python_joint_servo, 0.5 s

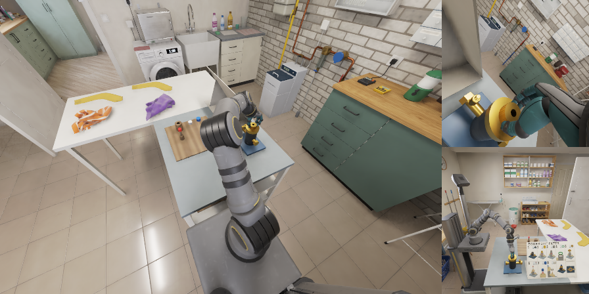R joints -10 40 -50 88 -1 44 60, 483 -299 152, 0 2 -100, 5 -100 -2, 30, tips 13 18 104, 18 60 105, 4 61 104. Torso joints 577. Base. Head -26 50. Camera 8 126 695, 58 -28 -76, -44 -90 0
arm.servo_j([-0.169, 0.706, -0.877, 1.529, -0.013, 0.763, 1.054])
arm.gripper.move(0.030)
arm.move_thumb(0.013, 0.018, 0.104)
arm.move_index(0.018, 0.060, 0.105)
arm.move_middle(0.004, 0.061, 0.104)
torso.move(0.577)
base.move(0.000, 0.000, 0.000)
head.move(-0.454, 0.872)

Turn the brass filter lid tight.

arm.servo_j([-0.125, 0.941, -0.953, 1.210, 0.081, 1.188, 1.461])
arm.gripper.move(0.035)
arm.move_thumb(0.013, 0.016, 0.104)
arm.move_index(0.018, 0.063, 0.105)
arm.move_middle(0.003, 0.063, 0.104)
head.move(-0.452, 0.872)
